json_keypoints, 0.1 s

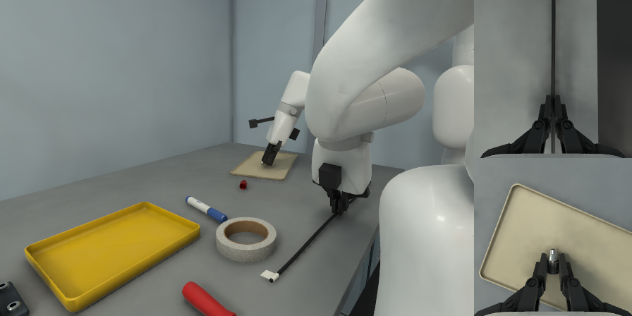R 543 -103 891, 26 26 -93, 70 -72 0, 18. L 240 79 884, 5 -36 -93, -100 -2 -5, 5. Camera 69 588 1115, 64 -72 -26, -75 -66 0
{"right": {"points": [511.5, -134.7, 1002.1, 530.0, -89.7, 890.8, 556.5, -116.9, 890.7]}, "left": {"points": [234.1, 121.3, 996.3, 227.5, 78.4, 883.7, 252.5, 78.8, 884.8]}}

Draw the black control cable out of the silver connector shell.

{"right": {"points": [510.4, -135.2, 997.8, 535.5, -96.7, 886.5, 549.7, -111.3, 886.5]}, "left": {"points": [233.5, 121.5, 992.9, 229.4, 78.5, 880.5, 249.8, 78.8, 881.5]}}
